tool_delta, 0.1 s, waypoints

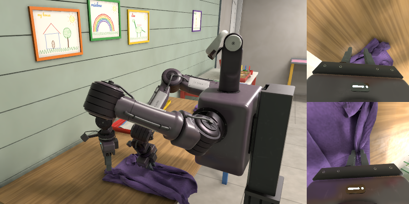R -5 682 1075, 25 87 42, 45 -49 75, 15. L -189 574 915, 0 100 -1, -32 0 95, 37. Base. Camera 1486, 0 31 95, 100 0 0

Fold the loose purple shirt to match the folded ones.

R500490493508500500500 L500500500 B500500500
